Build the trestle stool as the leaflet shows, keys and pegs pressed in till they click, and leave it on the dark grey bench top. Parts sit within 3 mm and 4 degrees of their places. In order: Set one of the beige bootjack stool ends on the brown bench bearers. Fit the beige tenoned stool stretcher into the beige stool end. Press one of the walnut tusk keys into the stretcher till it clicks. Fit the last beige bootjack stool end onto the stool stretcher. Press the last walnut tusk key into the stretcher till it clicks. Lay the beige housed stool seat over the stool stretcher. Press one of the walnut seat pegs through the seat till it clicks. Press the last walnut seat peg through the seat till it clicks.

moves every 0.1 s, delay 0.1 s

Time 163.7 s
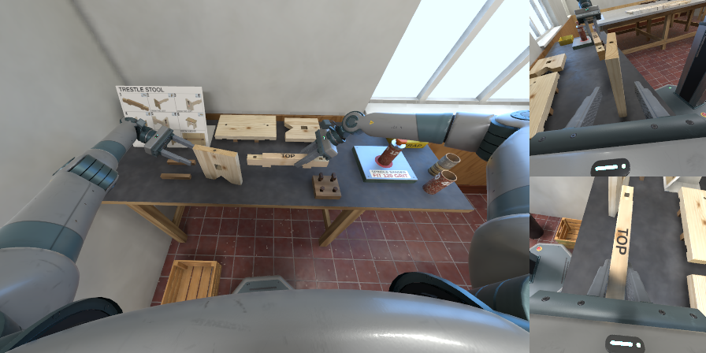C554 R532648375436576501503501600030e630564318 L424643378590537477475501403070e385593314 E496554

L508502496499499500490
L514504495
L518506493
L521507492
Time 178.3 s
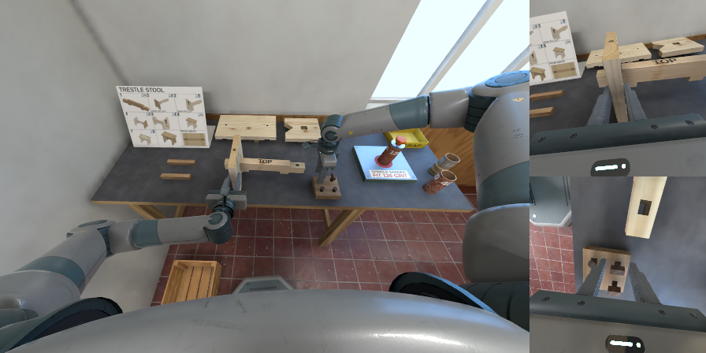C554 R560663366507600499503501600050e617551330 L468647357503534594600500497026e382626284 E496554

R500499499500500500460
R500499499501500500490
R499499499501500500490
R499499499500500500490
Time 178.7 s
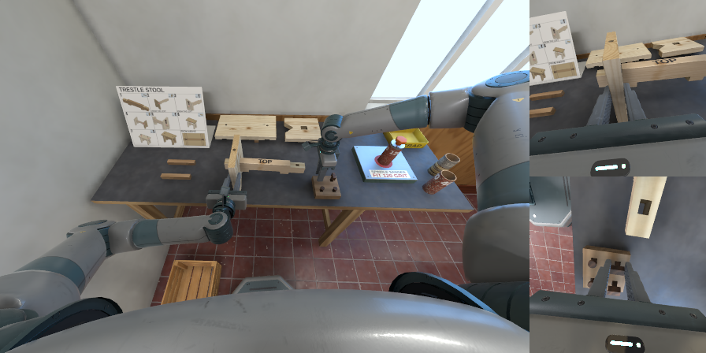C554 R560663366507600499503501600029e617551329 L468647357503534594600500497026e382626284 E496554

hold
hold
hold
R500499499
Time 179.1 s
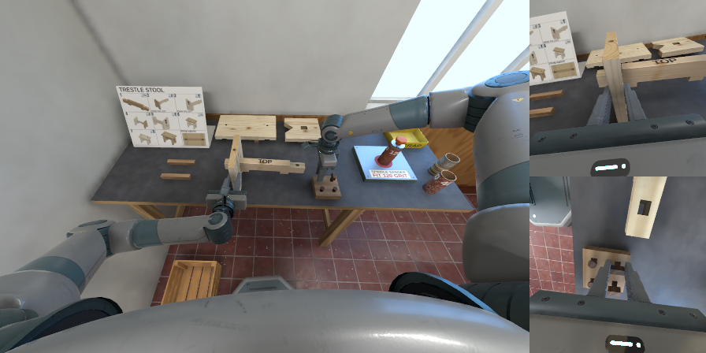C554 R560663366507600499503501600029e617551330 L468647357503534594600500497026e382626284 E496554

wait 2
R500489499
R500479499
R499469499
R499465499500501500500
R497459502500502499500e499477499
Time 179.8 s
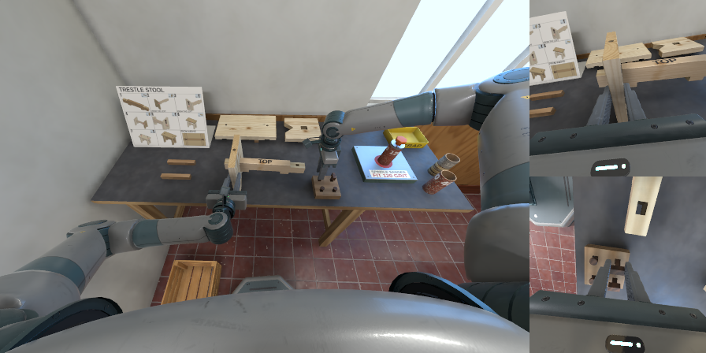C554 R560659366507600499503501600029e618549329 L468647357503534594600500497026e382626284 E496554

R493454504499503499500e495474501
R482449510499504499500e486471506
R470447514498504499500
R456448516498504499500
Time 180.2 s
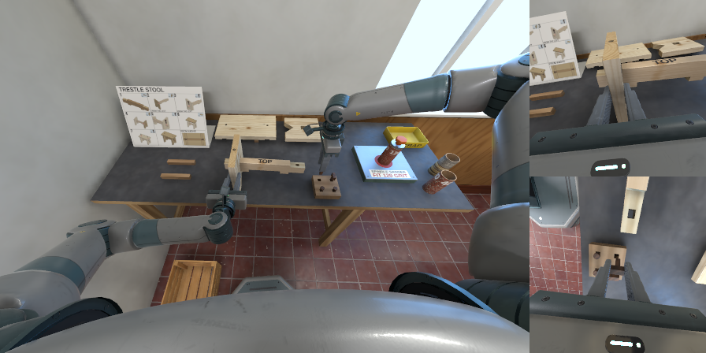C554 R558645368507600499506501600029e618540328 L468647358503534594600501497026e382626284 E496554

R445451516498504500500
R436456513499504500500
R431460510e442480523
R428463507500502500500
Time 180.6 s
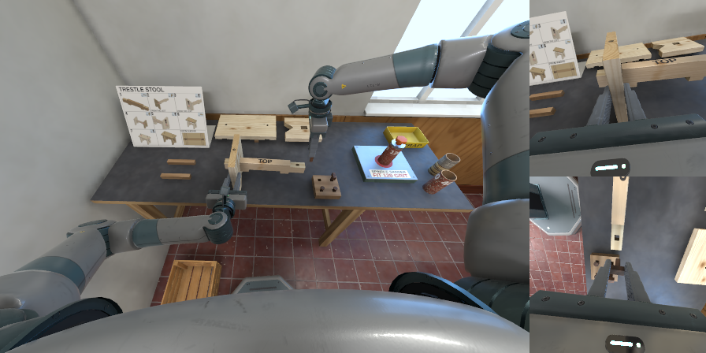C554 R542629373508600496510503599029e605533334 L468647357503534594600500497026e382626284 E496554

R426466504
R426468502
R425470500
R424472498
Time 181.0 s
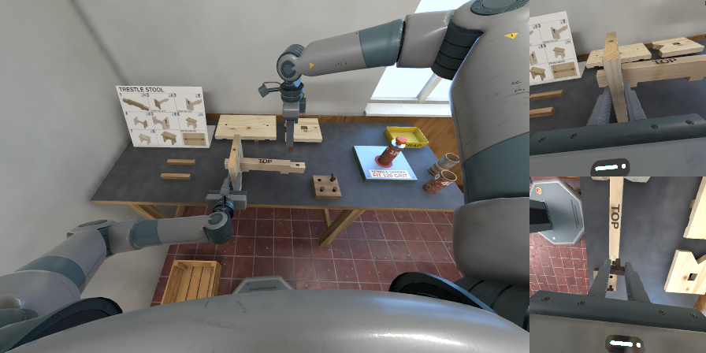C554 R519618376508600496512503599029e586527340 L468647357503534594600500497026e382626284 E496554

R423475497e430492508
R423478496501499501500e429493505
R422480495501498501500
R422484494501497501500
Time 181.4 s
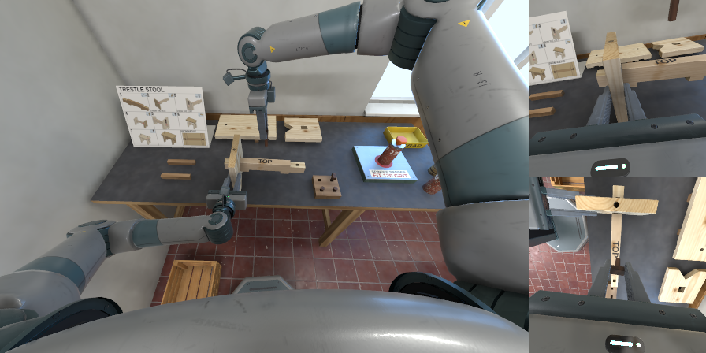C554 R495610375508600496512503599029e565524343 L468647357503534594600500497026e382626284 E496554

R422489494501497501500
R427497494502496501500
R435506495502496501500
R449516496502496501500
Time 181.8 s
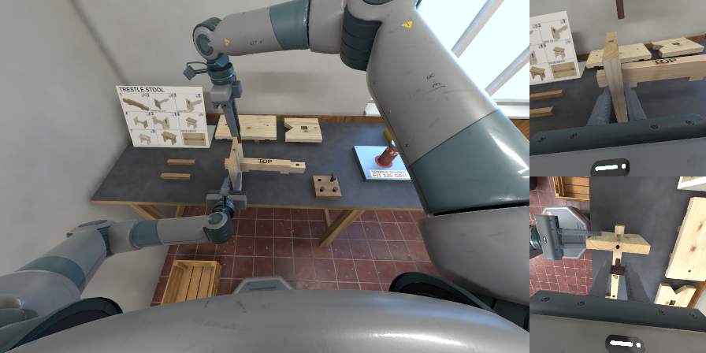C554 R470606374508600496509503600029e542525342 L468647357503534594600500497026e382626284 E496554

R464525498502496501500
R481533499502496501500
R494537499
R504536499501499501500
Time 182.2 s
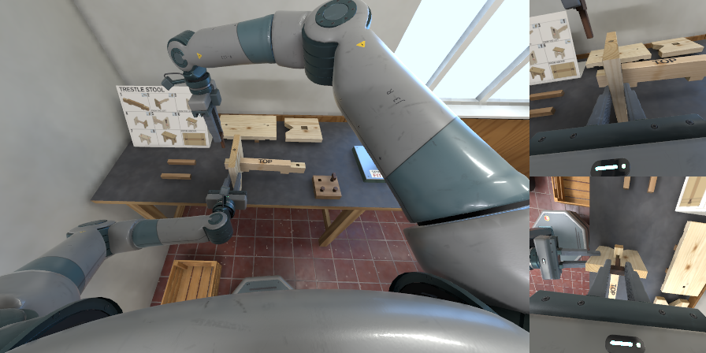C554 R456613373508600498504501600029e528531341 L468647357503534594600500497026e383626284 E496554

R508532499
R510527499
R510523498
R509517498
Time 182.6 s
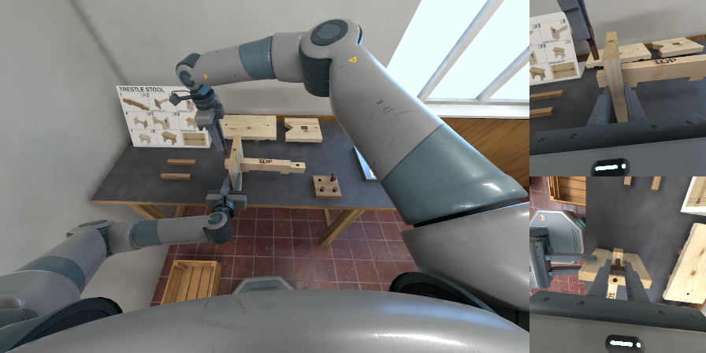C554 R457624373507600499503500600029e529537342 L468647357503534594600500497026e382626284 E496554

R506512498
R504506499
hold
hold
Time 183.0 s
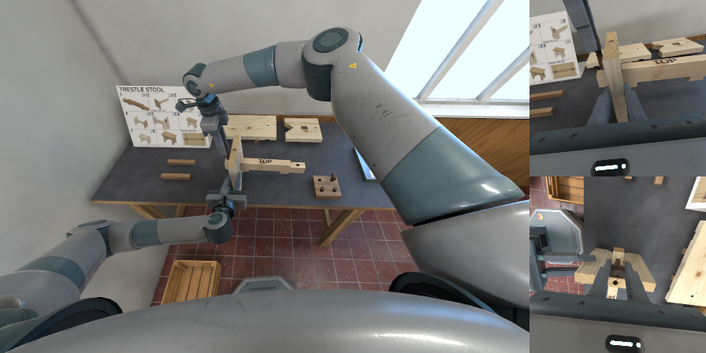C554 R459629373507600499503501600029e531539343 L468647357503534594600500497026e382626284 E496554

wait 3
R502499499
R503499499
hold
hold
